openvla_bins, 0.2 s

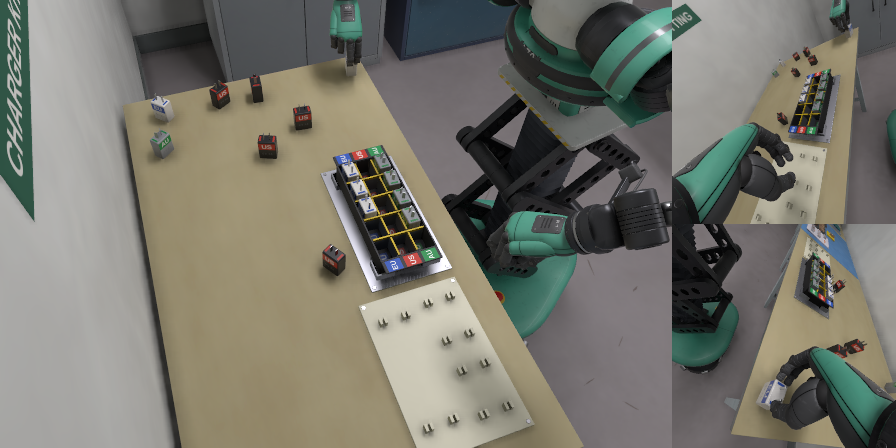R 40 -431 1421, -1 43 90, 7 90 -43, 28, tips 15 26 124, 24 69 126, 6 69 125, -10 40 61, -21 40 55. L 283 54 888, -4 58 82, 88 40 -24, 13, tips 15 -33 124, 24 -61 126, 6 -61 125, -10 -41 66, -22 -39 60. Base. Camera 1751, 0 -59 -80

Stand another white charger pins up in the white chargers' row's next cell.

129 135 109 128 127 126 36 128 128 128 128 128 128 128 128 128 128 128 127 128 128 127 128 128 128 128 128 128 36 128 128 128 128 128 128 128 128 128 128 128 128 128 128 128 128 128 128
